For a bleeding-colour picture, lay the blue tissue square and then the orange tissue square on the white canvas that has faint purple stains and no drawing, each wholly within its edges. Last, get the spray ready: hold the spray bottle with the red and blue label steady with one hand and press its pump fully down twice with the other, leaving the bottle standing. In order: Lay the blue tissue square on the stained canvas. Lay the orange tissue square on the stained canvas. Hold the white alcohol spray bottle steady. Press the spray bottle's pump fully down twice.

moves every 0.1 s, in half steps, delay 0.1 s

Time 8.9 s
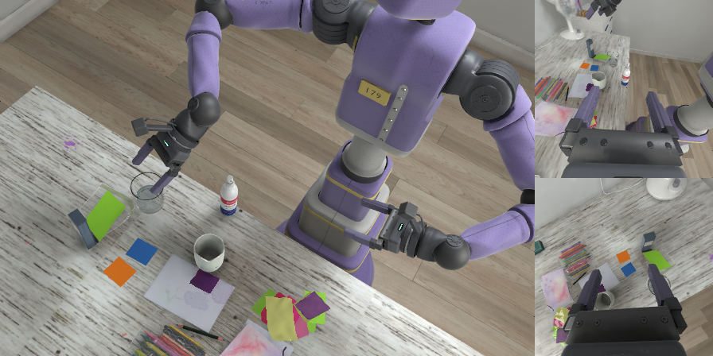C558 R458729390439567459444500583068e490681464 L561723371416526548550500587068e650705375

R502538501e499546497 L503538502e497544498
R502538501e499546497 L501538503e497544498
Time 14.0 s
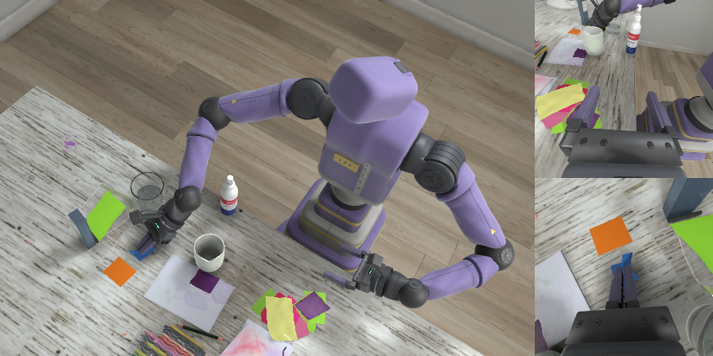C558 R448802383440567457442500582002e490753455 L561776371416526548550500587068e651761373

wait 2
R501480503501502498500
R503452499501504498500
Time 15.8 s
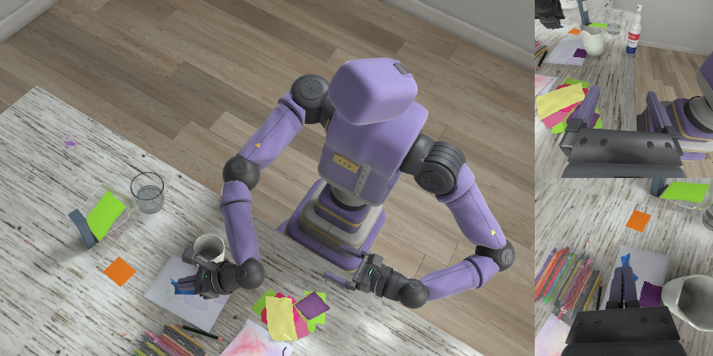C558 R478783354422562509512499599002e509743405 L561776371416526548550500587068e652761373

R536548510e526516488
hold
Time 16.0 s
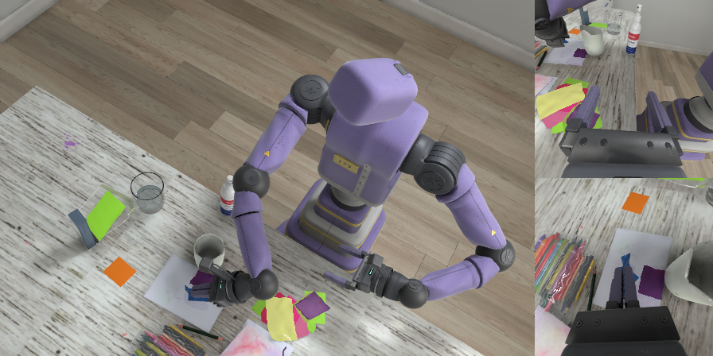C558 R485792354421561511513500599002e514746403 L562776371416526548550500587068e652761373

hold
R500498504
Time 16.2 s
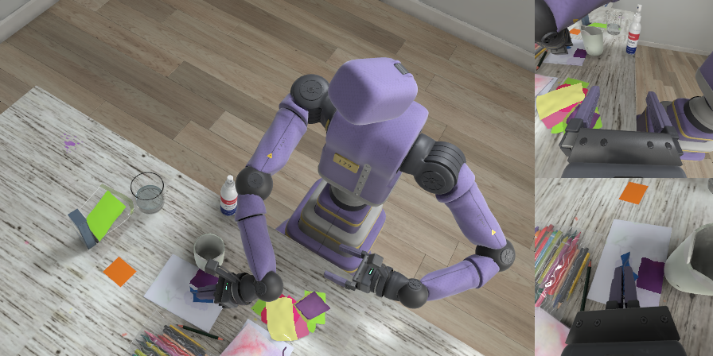C558 R486794354421561511513500599002e514746402 L561776371416526548550500587068e652761373

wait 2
R499498506
R496498507
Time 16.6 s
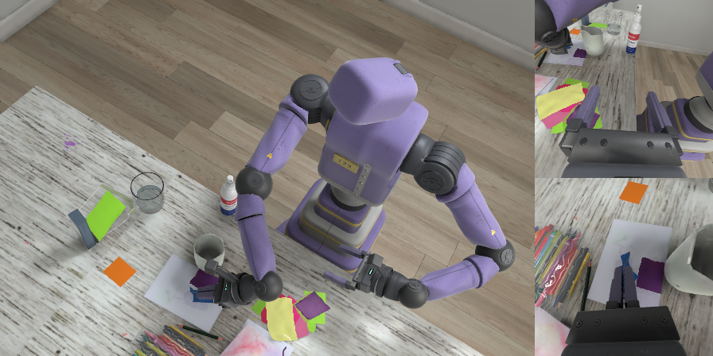C558 R486794354422561511513500599002e514746402 L561776371416526548550500587068e652761373

hold
hold
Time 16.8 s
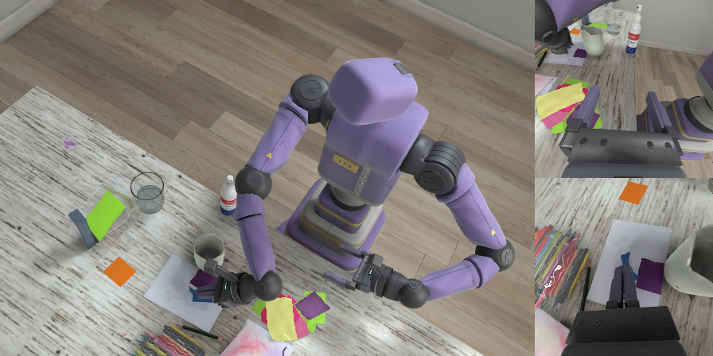C558 R486794355422561511513500599002e514746403 L561776371416526548550500587068e652761373

hold
R500512504
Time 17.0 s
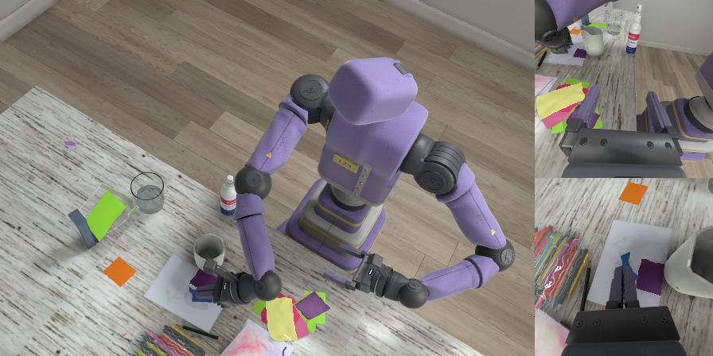C558 R486794355422561511513500599002e514746403 L561776371416526548550500587068e652761373

R498526503e522510487
R496530502
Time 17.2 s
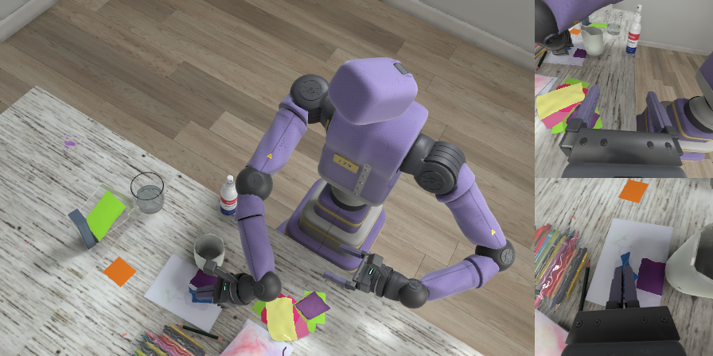C558 R485797354422561511513500599002e516747402 L561776371416526548550500587068e652761373

R497526501500500500531
R498514503
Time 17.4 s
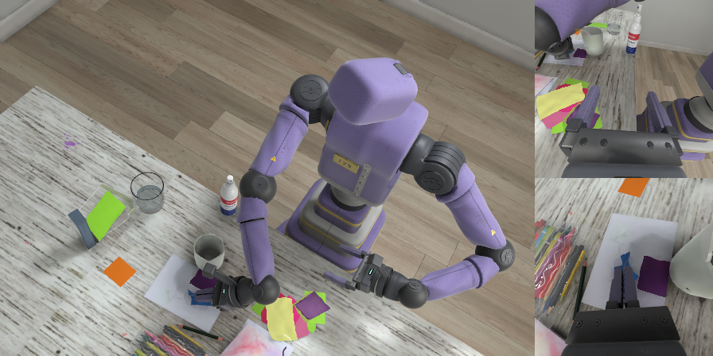C558 R485799354422561511513500599002e517748401 L561776371416526548550500587068e652761373

hold
hold
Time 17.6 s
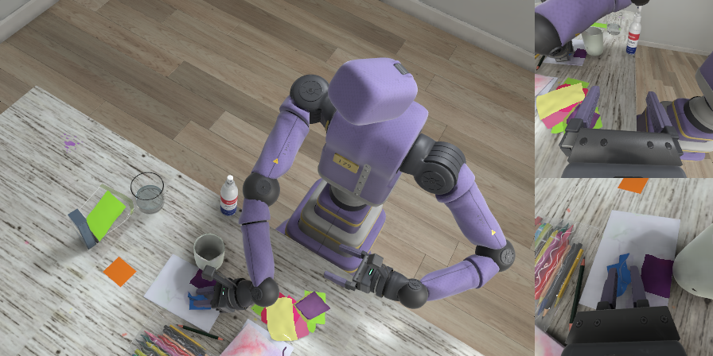C558 R485800354422561511513499599026e519749401 L561776371416526548550500587068e652761373

hold
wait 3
R507472504
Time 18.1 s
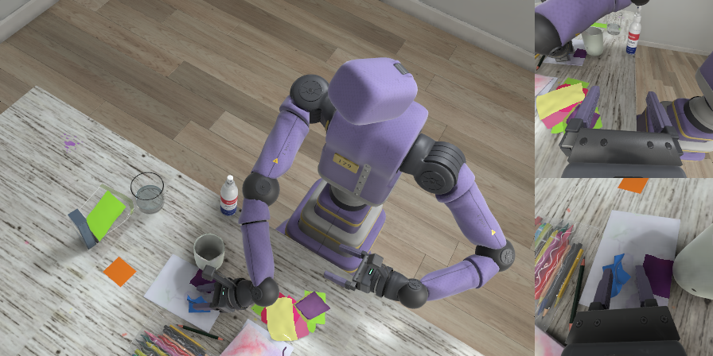C558 R485800354422561511513499599033e518749401 L561776371416526548550500587068e652761373

R512444503
R496428502498496499500
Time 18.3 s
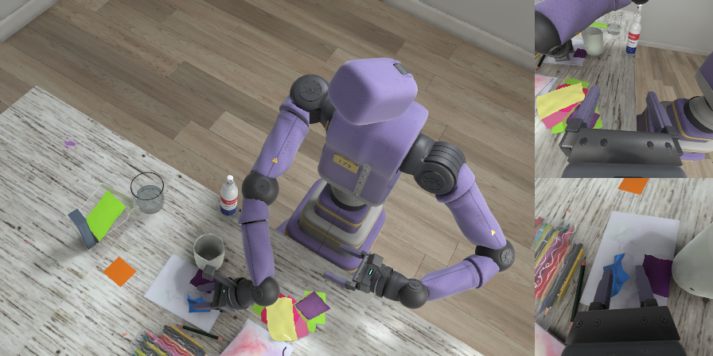C558 R486796354422561511513499599033e516746401 L561776371416526548550500587068e652761373

R471422501499488497500
R448422501500482496500
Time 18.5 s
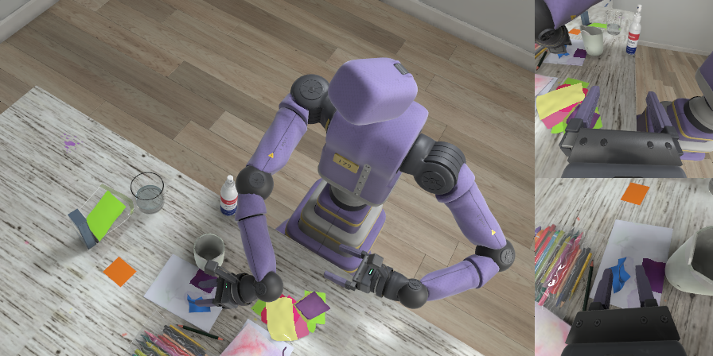C558 R486791353422561509512500599033e513743402 L562776371416526548550500587068e652761373

R432428503500478496500
R427442512499472497500
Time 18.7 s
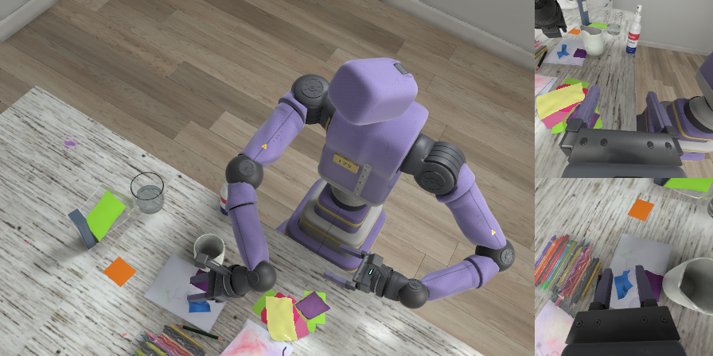C558 R478780353423563502503500600033e504736408 L561776371416526548550500587068e652761373

R428458522499466497500
R433480534500464500500
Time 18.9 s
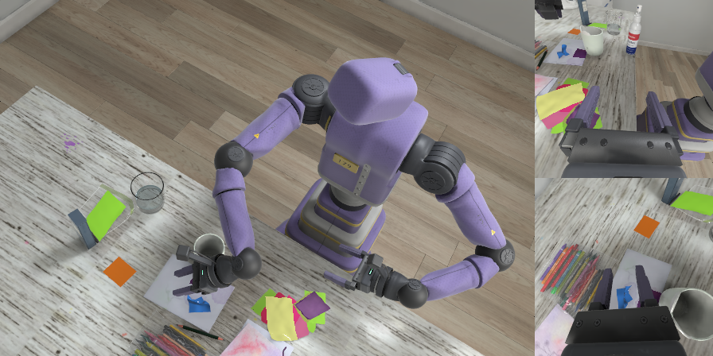C558 R472776354423564496495500600033e501734411 L561776371416526548550500587068e652761373

R440498541500464500500
R447512545500464500500
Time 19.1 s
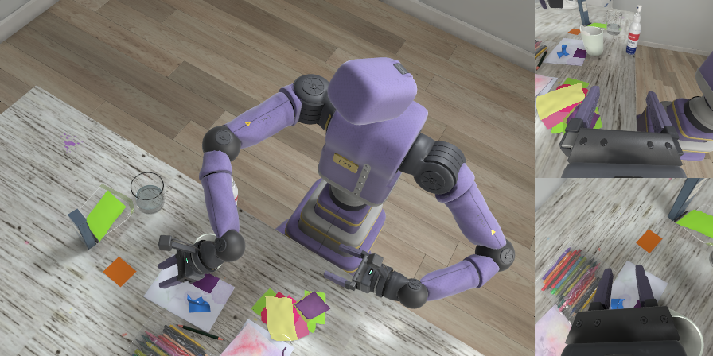C558 R464773357425564486481499598033e494731419 L561776371416526548550500587068e652761373

R452522548499464502500
R454530549499464502500
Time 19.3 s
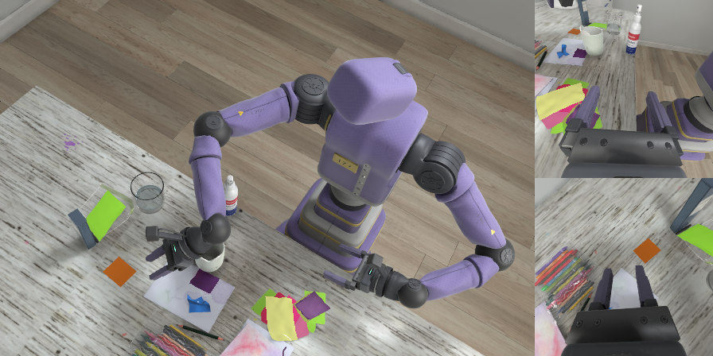C558 R457775363428564473464499593033e488732434 L561776371416526548550500587068e652761373

R455536552500464500500
R452544553500466500500
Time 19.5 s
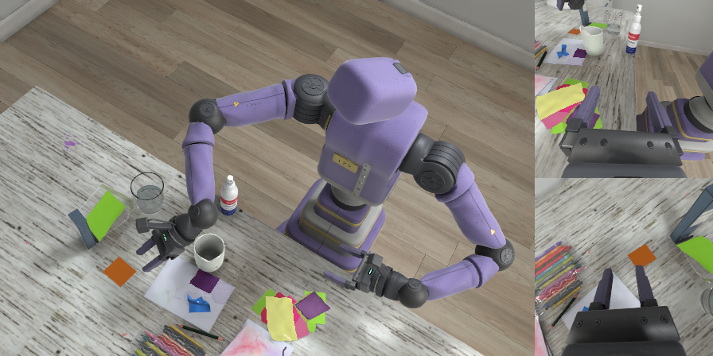C558 R452779368433564463451499587033e486733443 L561776371416526548550500587068e652761373

R454548549498468499500
R474530531498480499500
